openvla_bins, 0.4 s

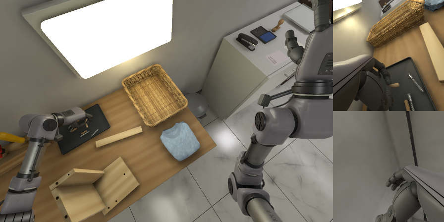R 286 -198 306, 5 -91 42, -14 -42 -90, 68, tips 14 5 124, 24 88 126, 5 88 125, -14 88 121, -37 89 109. L -411 62 747, 0 41 91, -65 69 -31, 0, tips 15 -37 108, 21 -53 109, 5 -44 65, -12 -41 58, -27 -39 53. Base. Head 0 66. Camera 1528, 0 -41 -91

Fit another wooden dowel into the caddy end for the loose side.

128 128 128 128 128 128 182 128 128 128 128 128 128 128 128 128 128 128 128 128 128 128 140 118 114 136 138 132 0 128 128 128 128 128 128 128 128 128 128 128 128 128 128 128 128 128 128 128 128
